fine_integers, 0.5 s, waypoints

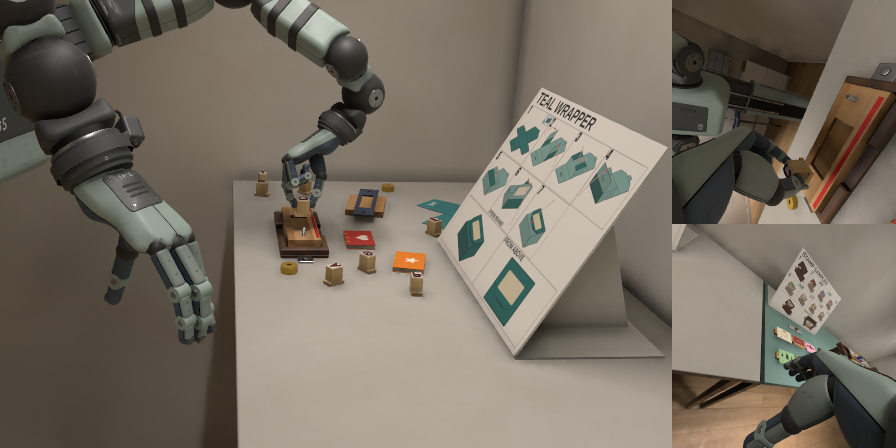R 485 -380 174, 0 0 -100, 94 -34 0, 81, tips 13 -10 103, 18 89 104, 3 90 105, -11 90 102. L 454 279 74, 10 -34 -94, 95 31 -1, 8, tips 13 -24 104, 13 -51 105, 5 -38 53, -9 -36 47. Base. Camera 738 -972 461, -17 93 -31, 98 19 4
48470,-38031,17391,-25724,-17973,18,8060,1253,-1035,10329,1775,8899,10427,330,8963,10528,-1055,8991,10218,45424,27930,7433,16682,22926,-3123,788,1276,-2420,10391,1301,-5143,10478,541,-3793,5281,-886,-3615,4700,0,0,0

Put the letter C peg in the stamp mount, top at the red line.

48470,-38097,17390,-25609,-18079,-58,8060,1251,-1032,10330,1776,8896,10428,329,8961,10529,-1056,8987,10219,45413,27943,6838,16700,22888,-3129,0,1454,-3884,9946,1565,-3779,9996,536,-3743,5348,-882,-3537,4770,-39,22,-1
